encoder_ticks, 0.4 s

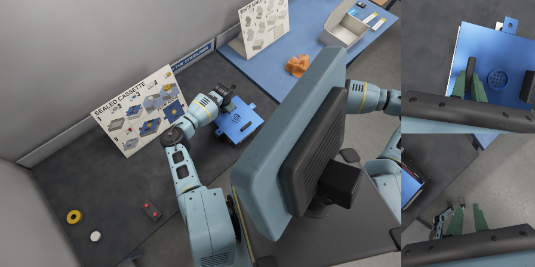R joints 115 56 -122 115 91 -69 -124, 396 -289 160, 0 0 -100, 2 -100 0, 22. L joints 75 14 -76 70 68 -71 -7, 552 17 96, 16 -26 -95, -87 -50 -1, 14. Torso joints 513. Base. Camera -18 282 1089, 41 -9 -91, -18 -98 2
3352,2682,658,3356,3079,1261,632,22,2905,2204,1180,2845,2819,1235,1970,14,513,0,0,2048

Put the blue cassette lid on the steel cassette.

3352,2682,658,3356,3079,1262,631,22,2904,2192,1180,2825,2820,1238,1957,0,513,0,0,2048
